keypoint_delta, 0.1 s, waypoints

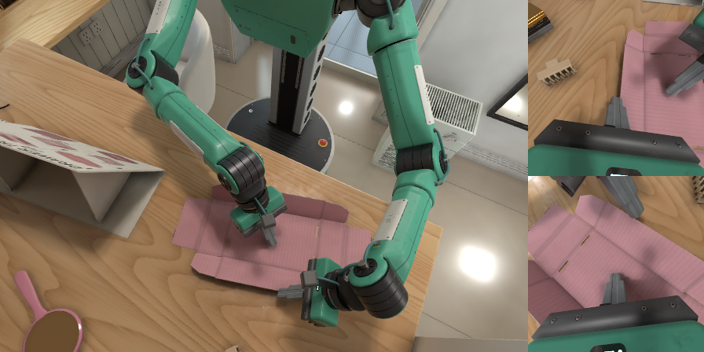R 27 689 188, 31 86 -41, -80 0 -59, 0. L 54 666 68, -65 76 2, 22 16 96, 0. Base. Camera 707, 1 89 46, 100 -2 0

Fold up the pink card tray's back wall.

R500511497500500499499499499 L500491507500499504500499504 B500500500
